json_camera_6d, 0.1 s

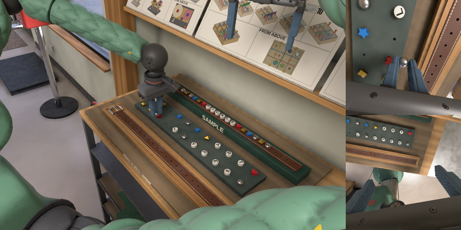R 177 -159 594, -1 80 59, 88 29 -37, 110. L -59 -13 1031, 0 80 60, -79 37 -50, 18. Camera 683, 1 -80 -59
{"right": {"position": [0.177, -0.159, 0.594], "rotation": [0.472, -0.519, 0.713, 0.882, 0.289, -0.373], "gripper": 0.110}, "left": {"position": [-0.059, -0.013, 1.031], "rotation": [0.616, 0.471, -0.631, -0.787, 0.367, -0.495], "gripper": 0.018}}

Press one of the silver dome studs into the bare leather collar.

{"right": {"position": [0.176, -0.160, 0.594], "rotation": [0.472, -0.519, 0.712, 0.882, 0.288, -0.374], "gripper": 0.110}, "left": {"position": [-0.107, -0.020, 1.036], "rotation": [0.617, 0.472, -0.630, -0.787, 0.363, -0.498], "gripper": 0.000}}
